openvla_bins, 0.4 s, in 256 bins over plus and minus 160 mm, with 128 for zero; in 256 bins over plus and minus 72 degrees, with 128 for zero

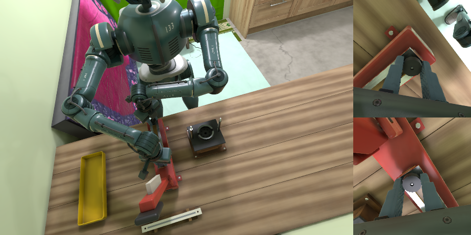R -64 188 723, 13 51 85, -98 -3 17, 27. L -115 14 837, 13 50 86, 65 -70 31, 27. Base. Camera 803, -13 -51 -85

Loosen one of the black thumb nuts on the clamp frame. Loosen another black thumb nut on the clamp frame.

128 128 128 133 149 163 85 128 128 128 134 148 163 97 128 128 128
